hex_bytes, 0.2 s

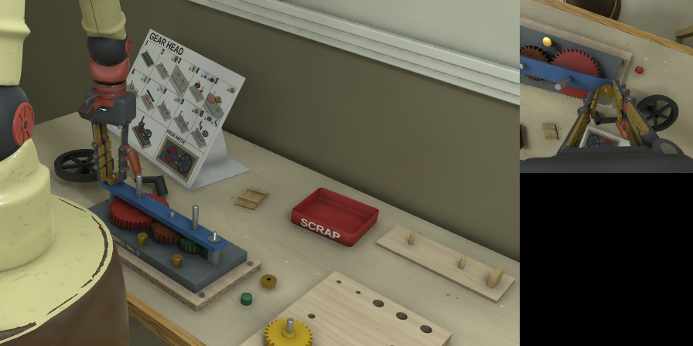R -258 698 1228, 0 100 -1, -94 1 35, 29. Base. Camera 823, 4 48 87, 100 -8 0

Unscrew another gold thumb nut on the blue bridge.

8008008007F77FE2EDD99800800800
